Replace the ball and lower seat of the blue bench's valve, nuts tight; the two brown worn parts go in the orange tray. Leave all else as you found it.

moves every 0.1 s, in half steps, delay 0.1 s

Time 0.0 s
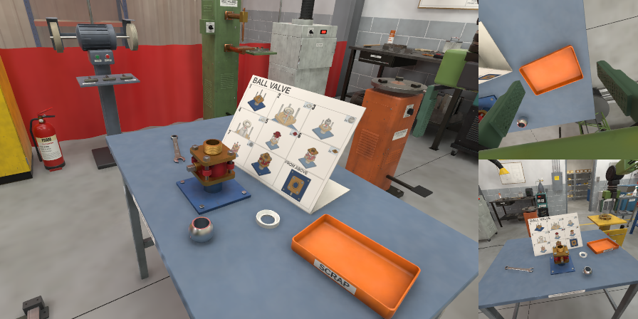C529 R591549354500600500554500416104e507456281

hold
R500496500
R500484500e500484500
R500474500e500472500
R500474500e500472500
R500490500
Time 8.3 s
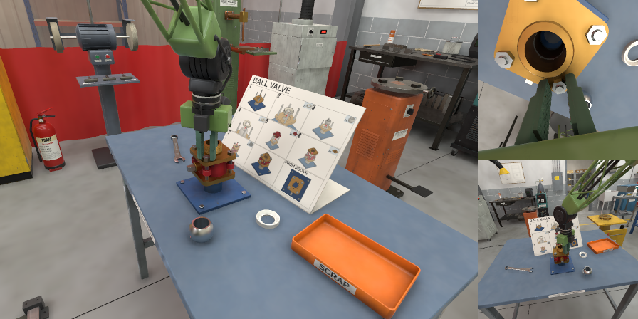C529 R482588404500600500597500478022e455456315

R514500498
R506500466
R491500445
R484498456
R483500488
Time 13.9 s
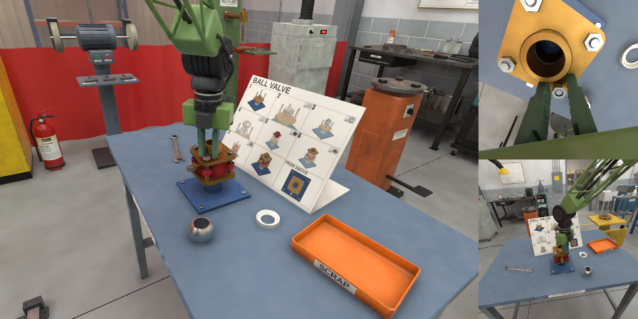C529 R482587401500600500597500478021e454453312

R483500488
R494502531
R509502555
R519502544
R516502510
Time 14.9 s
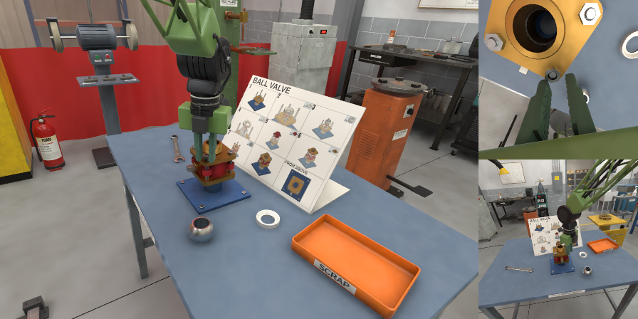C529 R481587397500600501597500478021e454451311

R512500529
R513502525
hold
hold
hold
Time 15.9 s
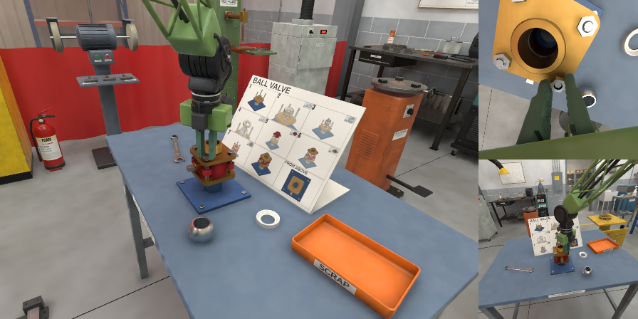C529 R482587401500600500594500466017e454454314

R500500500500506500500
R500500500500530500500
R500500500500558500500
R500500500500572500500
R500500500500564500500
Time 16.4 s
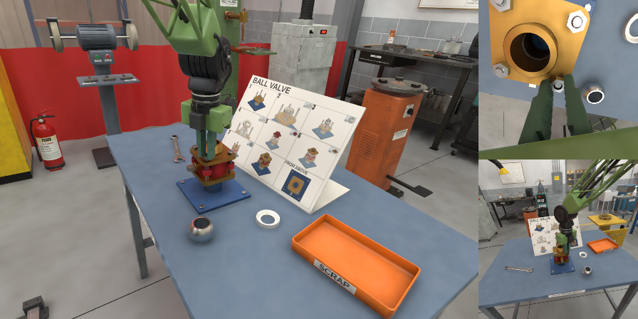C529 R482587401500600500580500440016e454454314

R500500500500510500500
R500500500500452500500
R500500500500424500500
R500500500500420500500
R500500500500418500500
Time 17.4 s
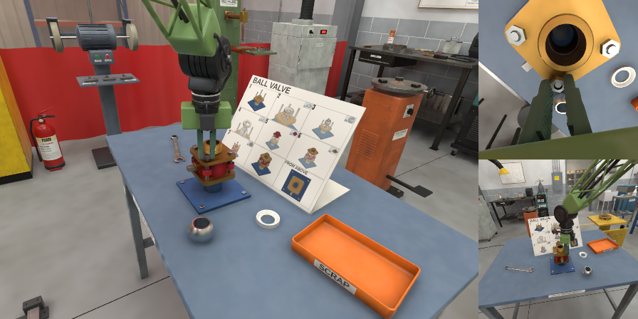C529 R482587401500600500595500531016e454454314

R500500500500418500500
R500500500500420500500
R500500500500420500500
R500500500500418500500
R500500500500418500500
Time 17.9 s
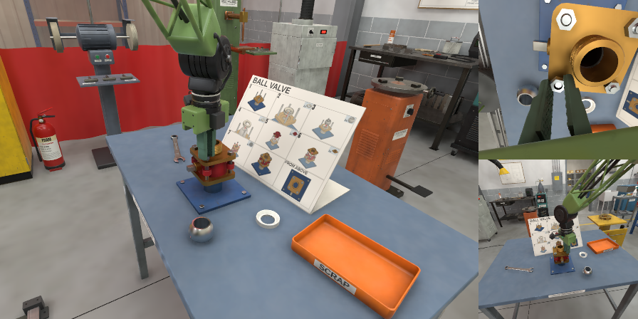C529 R482587401500600500548500588016e454454314

R500498500500422500500
R500486500500446500500
R500470500
R499444506500494500500
R497426513
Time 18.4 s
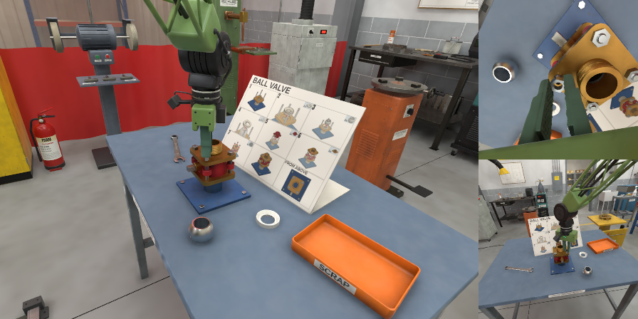C529 R482584402500600500503500600016e454453312

R493432526500494500500
R492452543500492500500
R490480563500488500500
R488500576500486500500
R484518581500484500500
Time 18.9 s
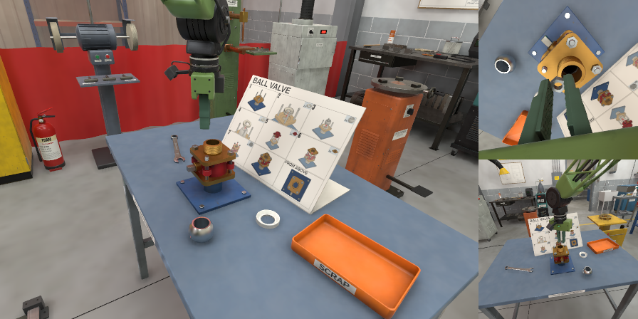C529 R480569411500600500497500600016e451452313

R484528581500484500500
R484540578503484500500
R486552580503484500500
R486564574500486500500
R487576568500488500500
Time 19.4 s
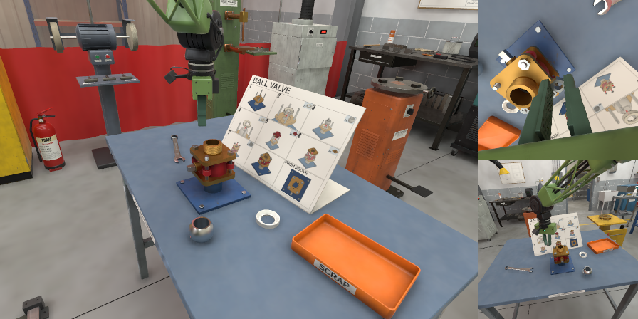C529 R475579434500600500481500598016e450474332

R489580559502488499500
R491580549503490500500
R492586538501492502500
R496592529500494500500
R495586522502496499500
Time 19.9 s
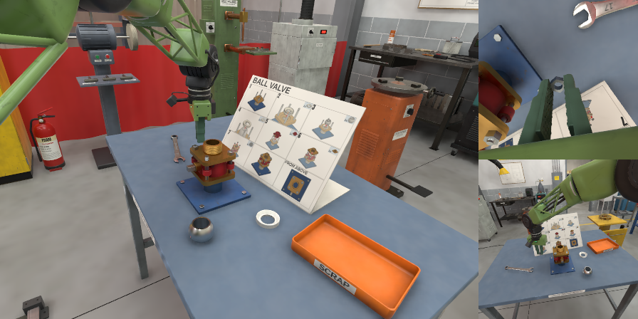C529 R472602447500600499471500596016e450494345

R496576514
R498560507
R500546503500498500500
R500532500
R500520500
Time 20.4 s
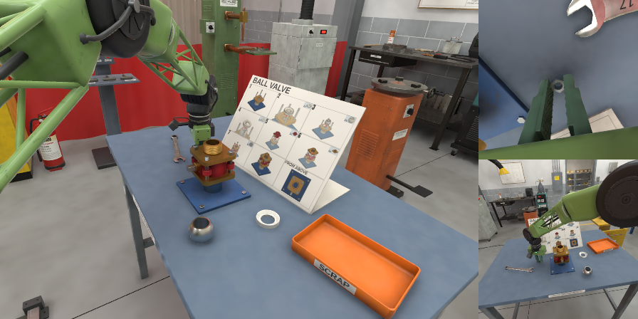C529 R472618450500600500470500595016e450502349

R500510500
hold
hold
R500502500500500500510
R500502500500500500508
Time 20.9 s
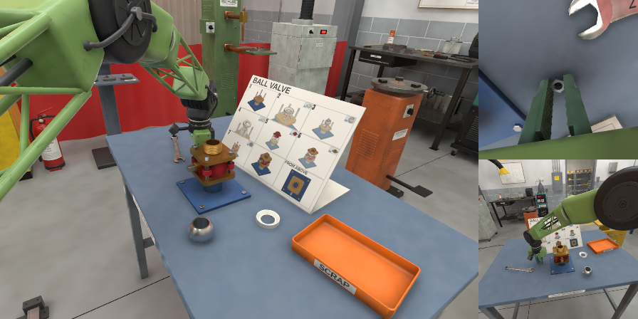C529 R472620450500600500469500595018e450504350

hold
hold
R500498500
R500484500
R500466500
R500442497500506500500
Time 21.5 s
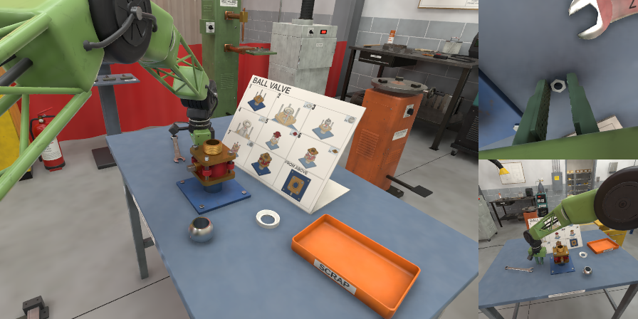C529 R472619450500600500469500595024e450502349

R502424496500510500500
R506418492500518500500
R508422488500526500500
R508426485500536500500
R510428481500544500500
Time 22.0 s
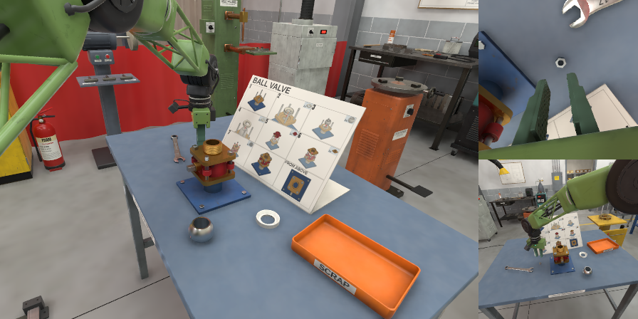C529 R473599448500600500485500599024e450490343

R515434480500552500500
R516440476498560501500
R517446473498564501500
R517454473500568500500
R518460472500570500500
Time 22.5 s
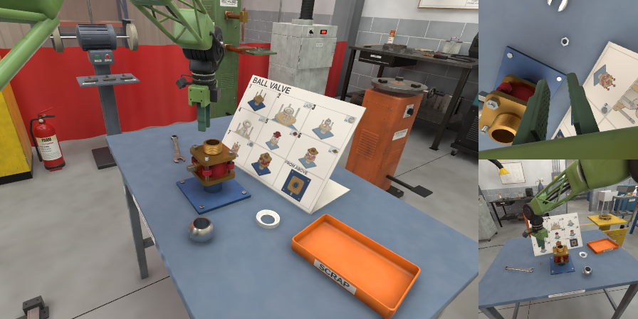C529 R477583442500600500538500593024e452479335

R517466470500572500500
R520472471500576500500
R520476468500578500500
R523484468498578501500
R520488468498580501500
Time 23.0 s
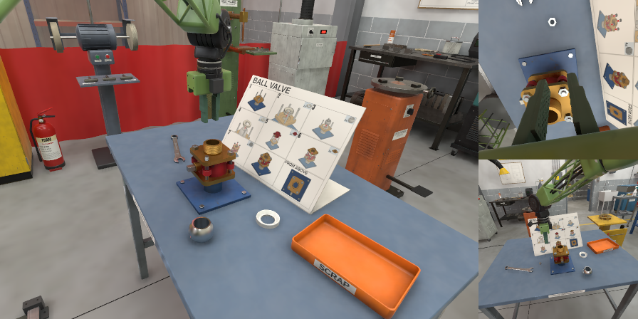C529 R482575434500600501588500547024e454470328

R518500469500578500500
R517510470500572500500
R516530476500558500500
R513552484500544500500
R505554491500526500500
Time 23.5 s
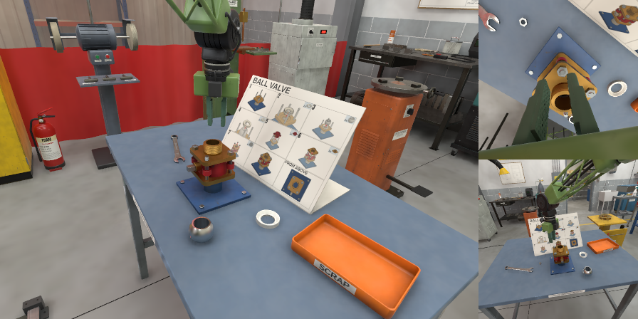C529 R487578427500600500599500485024e457468326

R502548496
R500534500
R499524498
R499512498500500500500
hold
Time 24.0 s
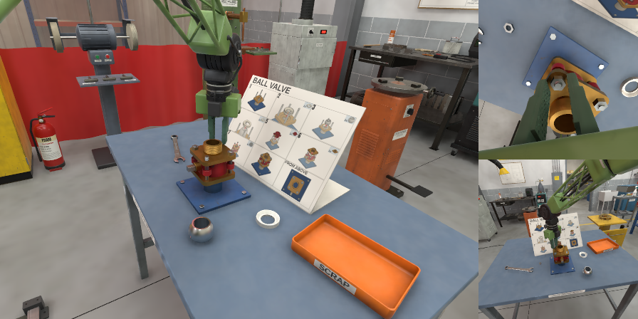C529 R488588426500600500597500478024e458471328

hold
R498498520500500500497
R501500536
R509504526
R514502501
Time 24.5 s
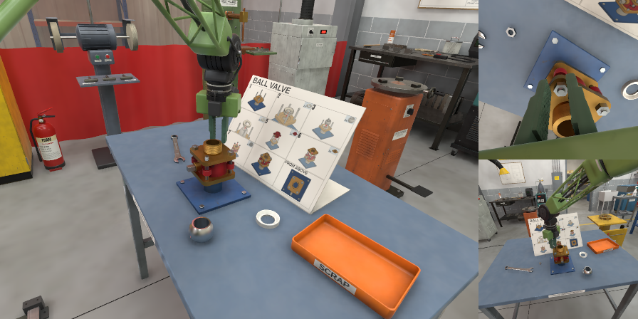C529 R488589430500600500597500477021e458475331

R507496465
R491498445
R482500453
R483500488
R491502533
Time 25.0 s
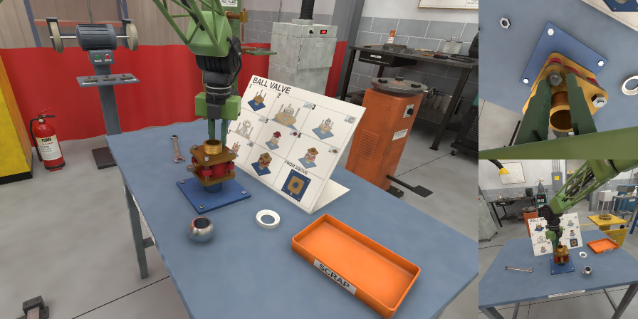C529 R487588422500600501597500477021e457468326

R509498555
R517502543
R518502509
R507496468
R491498445
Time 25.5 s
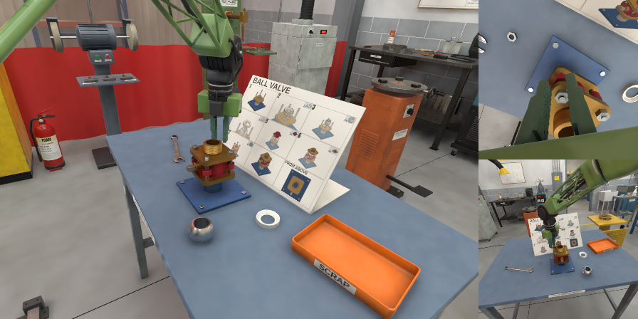C529 R489588429500600500597500477022e458473329

R481498456
R484498490
R493500532
R509500555
R516502544
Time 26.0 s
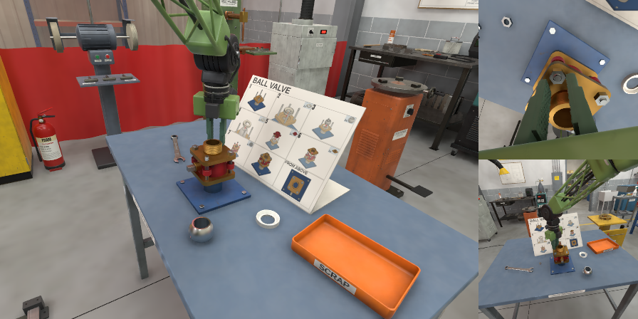C529 R487588426500600500597500477021e458473329

R518502509
R507500468
R491498445
R481498456
R484498490
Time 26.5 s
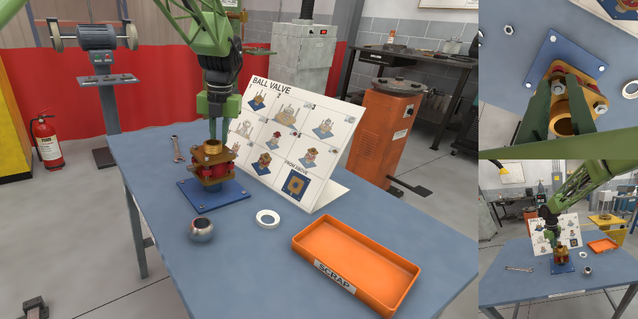C529 R488588423500600501597500477022e458468326

R491502533
R508502556
R516502544
R518502509
R507498468
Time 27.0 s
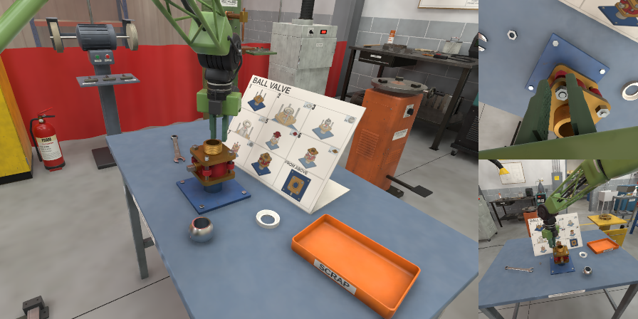C529 R488588430500600500597500478021e458474330

R491498445
R481498456
R482498491
R493502535
R509502555
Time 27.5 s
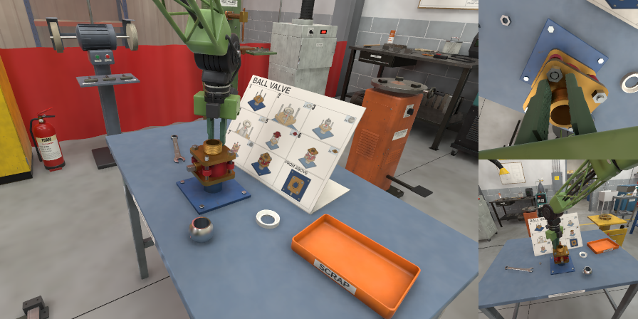C529 R486587423500600500597500477023e457470327

R517502543
R519500507
R507498468
R489500446
R481500456
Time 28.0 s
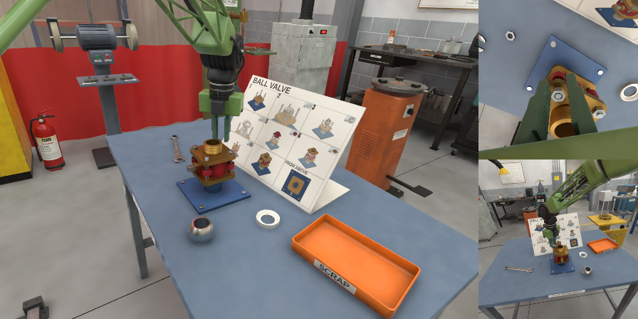C529 R488588426500600501597500477022e458470327

R482498491
R493500532
R509500555
R517502543
R519500510
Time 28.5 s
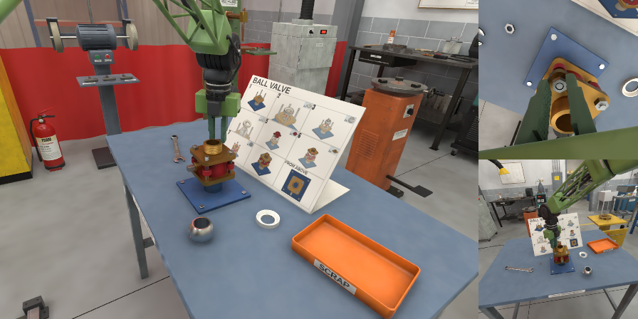C529 R488587430500600500597500477022e458474330

R506498482
R488500471
R487500475
hold
hold
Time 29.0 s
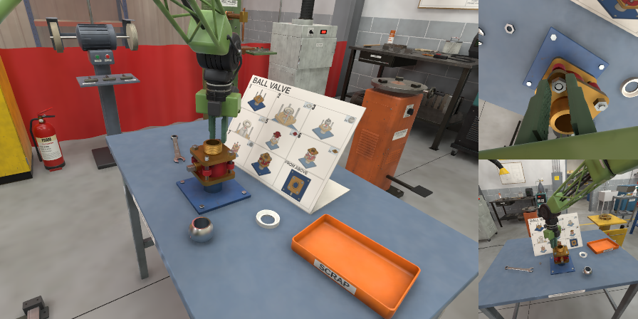C529 R488587426500600501597500477021e458470327

hold
hold
hold
R500500518
R500500534
